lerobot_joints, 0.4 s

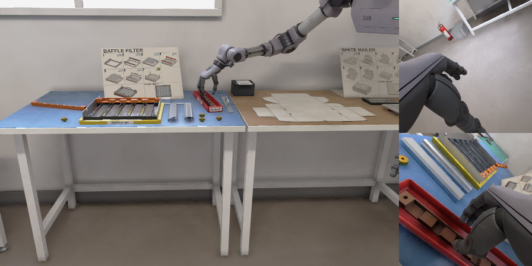R joints -2 51 82 44 -47 12, 463 -624 845, 0 -1 -100, 97 -26 0, 34, tips 15 20 125, 22 68 126, 5 70 126, -13 67 122, -31 62 110. L joints 22 22 84 23 -70 -2, 593 424 885, 0 0 -100, -100 0 0, 96, tips 15 12 123, 26 -105 124, 5 -106 125, -16 -106 122, -40 -102 103. Torso joints 480. Base. Camera 1395 740 1225, -51 -79 -34, -84 54 1
{"right_j1.pos": -1.5, "right_j2.pos": 51.2, "right_j3.pos": 81.9, "right_j4.pos": 44.2, "right_j5.pos": -46.9, "right_j6.pos": 11.6, "right_grip.pos": 36, "right_thumb_x.pos": 14.7, "right_thumb_y.pos": 19.8, "right_thumb_z.pos": 124.6, "right_index_x.pos": 22.3, "right_index_y.pos": 67.6, "right_index_z.pos": 125.9, "right_middle_x.pos": 5.0, "right_middle_y.pos": 70.2, "right_middle_z.pos": 125.7, "right_ring_x.pos": -12.6, "right_ring_y.pos": 67.5, "right_ring_z.pos": 122.4, "right_little_x.pos": -31.3, "right_little_y.pos": 62.5, "right_little_z.pos": 109.5, "left_j1.pos": 22.2, "left_j2.pos": 22.4, "left_j3.pos": 84.3, "left_j4.pos": 23.1, "left_j5.pos": -69.9, "left_j6.pos": -2.3, "left_grip.pos": 100, "left_thumb_x.pos": 15.0, "left_thumb_y.pos": 12.0, "left_thumb_z.pos": 123.1, "left_index_x.pos": 25.9, "left_index_y.pos": -105.4, "left_index_z.pos": 124.4, "left_middle_x.pos": 5.0, "left_middle_y.pos": -106.2, "left_middle_z.pos": 125.3, "left_ring_x.pos": -16.1, "left_ring_y.pos": -106.3, "left_ring_z.pos": 121.7, "left_little_x.pos": -39.7, "left_little_y.pos": -102.0, "left_little_z.pos": 103.2, "t1.pos": 479.6, "forward.pos": 0.0, "left.pos": 0.0, "turn_left.pos": 0.0}

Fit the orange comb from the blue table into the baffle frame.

{"right_j1.pos": 5.7, "right_j2.pos": 50.8, "right_j3.pos": 79.5, "right_j4.pos": 57.0, "right_j5.pos": -52.5, "right_j6.pos": -11.0, "right_grip.pos": 29, "right_thumb_x.pos": 14.7, "right_thumb_y.pos": 24.6, "right_thumb_z.pos": 124.3, "right_index_x.pos": 22.0, "right_index_y.pos": 67.5, "right_index_z.pos": 125.9, "right_middle_x.pos": 5.0, "right_middle_y.pos": 68.0, "right_middle_z.pos": 125.8, "right_ring_x.pos": -12.5, "right_ring_y.pos": 68.5, "right_ring_z.pos": 121.9, "right_little_x.pos": -32.2, "right_little_y.pos": 69.1, "right_little_z.pos": 109.5, "left_j1.pos": 22.2, "left_j2.pos": 22.4, "left_j3.pos": 84.3, "left_j4.pos": 23.1, "left_j5.pos": -69.9, "left_j6.pos": -2.3, "left_grip.pos": 100, "left_thumb_x.pos": 15.0, "left_thumb_y.pos": 12.0, "left_thumb_z.pos": 123.1, "left_index_x.pos": 25.9, "left_index_y.pos": -105.4, "left_index_z.pos": 124.4, "left_middle_x.pos": 5.0, "left_middle_y.pos": -106.2, "left_middle_z.pos": 125.3, "left_ring_x.pos": -16.1, "left_ring_y.pos": -106.3, "left_ring_z.pos": 121.7, "left_little_x.pos": -39.7, "left_little_y.pos": -102.0, "left_little_z.pos": 103.2, "t1.pos": 479.6, "forward.pos": 0.1, "left.pos": 0.0, "turn_left.pos": 0.0}
